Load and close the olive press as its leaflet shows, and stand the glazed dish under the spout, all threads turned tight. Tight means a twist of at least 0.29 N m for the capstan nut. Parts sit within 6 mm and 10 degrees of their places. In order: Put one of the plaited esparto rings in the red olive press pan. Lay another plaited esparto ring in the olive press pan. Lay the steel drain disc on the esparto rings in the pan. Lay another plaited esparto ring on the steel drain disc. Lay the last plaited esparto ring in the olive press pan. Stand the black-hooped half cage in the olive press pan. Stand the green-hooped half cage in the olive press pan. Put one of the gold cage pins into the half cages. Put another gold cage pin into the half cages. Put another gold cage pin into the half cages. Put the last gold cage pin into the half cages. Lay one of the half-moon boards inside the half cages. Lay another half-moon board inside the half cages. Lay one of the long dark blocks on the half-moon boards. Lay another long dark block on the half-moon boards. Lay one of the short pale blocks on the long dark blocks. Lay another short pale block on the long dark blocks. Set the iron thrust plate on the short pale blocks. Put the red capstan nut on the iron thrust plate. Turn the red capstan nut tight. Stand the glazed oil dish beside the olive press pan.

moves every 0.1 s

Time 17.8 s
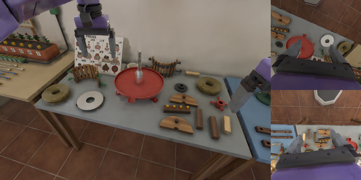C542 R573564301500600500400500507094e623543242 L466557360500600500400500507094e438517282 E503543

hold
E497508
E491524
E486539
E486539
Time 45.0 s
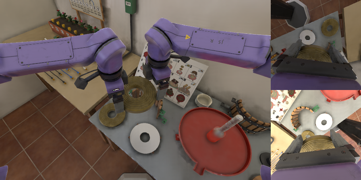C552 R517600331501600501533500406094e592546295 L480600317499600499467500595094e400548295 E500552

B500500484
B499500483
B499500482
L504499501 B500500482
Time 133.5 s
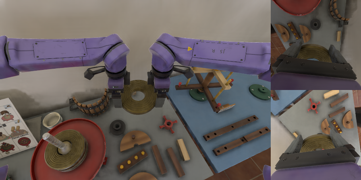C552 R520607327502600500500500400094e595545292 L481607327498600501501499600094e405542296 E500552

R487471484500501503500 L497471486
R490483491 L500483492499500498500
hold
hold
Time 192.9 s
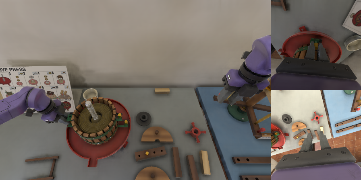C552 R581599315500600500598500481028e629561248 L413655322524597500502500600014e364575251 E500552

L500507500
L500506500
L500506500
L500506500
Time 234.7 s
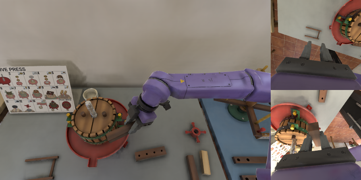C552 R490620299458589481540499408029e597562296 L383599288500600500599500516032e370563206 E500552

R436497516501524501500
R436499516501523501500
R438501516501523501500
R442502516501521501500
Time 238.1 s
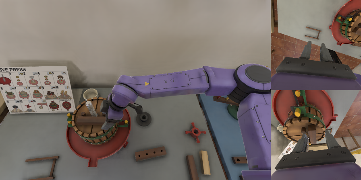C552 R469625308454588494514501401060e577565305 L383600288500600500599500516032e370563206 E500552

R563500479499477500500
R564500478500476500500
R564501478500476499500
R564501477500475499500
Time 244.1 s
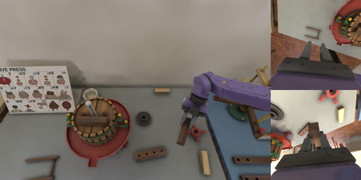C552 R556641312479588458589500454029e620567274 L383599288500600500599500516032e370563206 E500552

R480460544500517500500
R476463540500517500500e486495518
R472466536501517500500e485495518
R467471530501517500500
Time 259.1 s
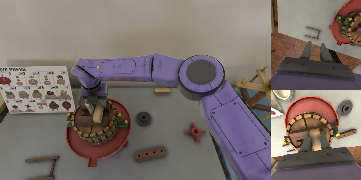C552 R458628329500600500600500499029e535555302 L383599288500600500599500516032e370563206 E500552

R500494500500500500510 L508500507
R501486500500500500508 L517500516
R505477500 L530500528
R512474499 L539500536
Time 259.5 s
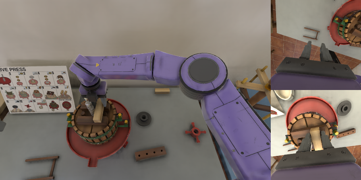C552 R458624329500600500600500499037e536553302 L388599292500600500599500516032e368564213 E500552

R526477498500501500500 L546500542
R541483496 L549499544
R556488495499502500500 L549499544
R564489494499503500500 L546499541
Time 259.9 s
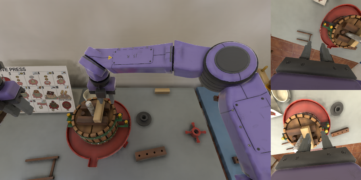C552 R471617328500600501600500497037e550547303 L404599307500600500599500516032e363568238 E500552

R568490493 L538500534
R568489492500503499500 L528500525
R568490492499503499500 L515500513
R568489492499503499500 L506499505
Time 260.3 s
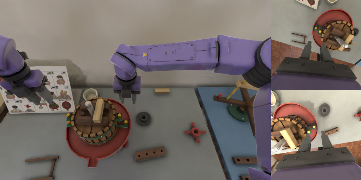C552 R494614325499600501600501494037e573542300 L415600317499600500599501516032e365571255 E500552

R568489492499503499500
R568489492499503499500
R568489492499503499500
R568490493499503499500
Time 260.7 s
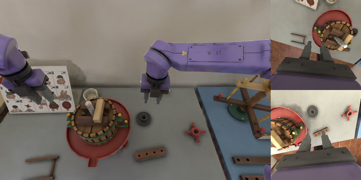C552 R518610322499600500600501490037e595541290 L416599317500600500599500516032e365571256 E500552

R568490493500503499500
R568490493500503499500
R568489492
R568489492499503499500
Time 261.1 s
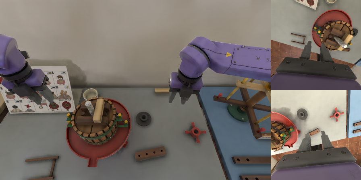C552 R542606320499600501599501487037e613543274 L416599317500600500599500516032e365571256 E500552

R568489492
R568490493499503499500
R566490493499503499500
R562490494
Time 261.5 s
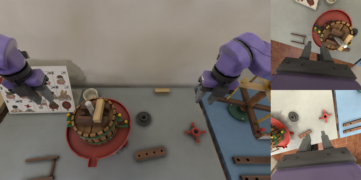C552 R565602317499600501599501484037e625551257 L416599317500600500599500516032e365571256 E500552

R551492495499502498500
R538494496
R521497497499501498500
R509499499
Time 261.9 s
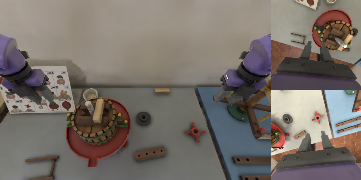C552 R580600315499600500598501482037e629559248 L416599317500600500599500516032e365571256 E500552

hold
hold
hold
B500500501
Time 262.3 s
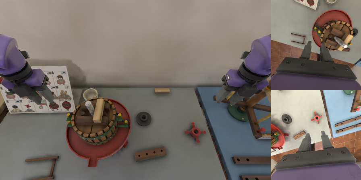C552 R581600315500600500598500482037e629559248 L416599317500600500599500516032e365571256 E500552

B502500510
B505500525
R499500501 B508500544
R498500502500500500500 L498501501 B510501558
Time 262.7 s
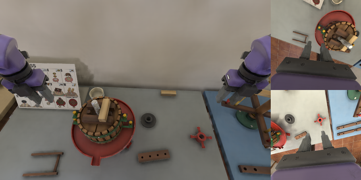C552 R580600315500600500598500481037e629559245 L416599317499600500599501516032e366571258 E500552

L497501500 B512501567
R498499501 B513501570
B513501567
R500500500 B511501559
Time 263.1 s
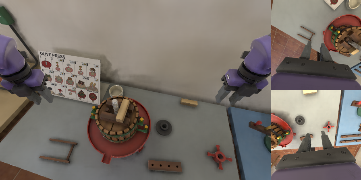C552 R580599315500600500598500481037e630558245 L415599317500600500599500516032e366571257 E500552

B508500546
R501500499 B505500529
L502499499
R502500497 L502499500500500500500
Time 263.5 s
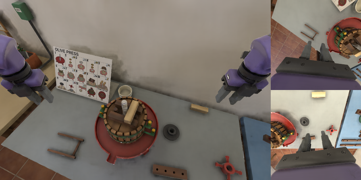C552 R581599315500600500598500481037e629558248 L416599317500600500599500516032e366571255 E500552

R502500498
L501500500
hold
hold
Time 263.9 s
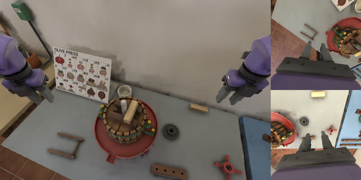C552 R581600315500600500598500481037e629559248 L416599317500600500599500516032e365571255 E500552

hold
hold
R502509505500494500540
R504519512500487500540
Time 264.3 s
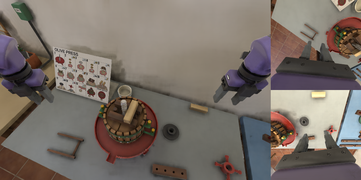C552 R581601316500600500599500485070e629559248 L416599317500600500599500516032e365571256 E500552

R506534521500478500538
R508544527500472500500
R509552531500467500500
R510555533501464500500
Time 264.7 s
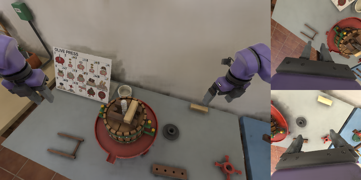C552 R584617325500600499598500519092e628558253 L416599317500600500599500516032e365571255 E500552

R510556534501463500500
R510556535501463501500
R510556535501463501500
R510556535501463501500
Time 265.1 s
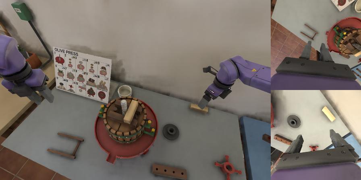C552 R588636337500600499580501561092e624557264 L416599317500600500599500516032e365571255 E500552

R510556535501463500500
R510556534501463500500
R509555532502466500500
R508552527502471500500
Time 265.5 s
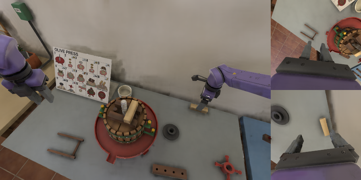C552 R591656349500600499547501588092e617561278 L416599317500600500599500516032e365571255 E500552

R505544518502481500500
R503533510501490500500
R501519504
R500508501
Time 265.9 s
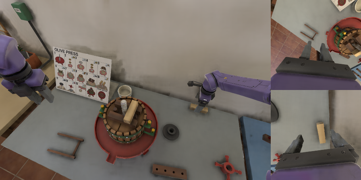C552 R592667352500600499535500594092e612568284 L416599317500600500599500516032e365571255 E500552

hold
hold
hold
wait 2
R500508500500499500500
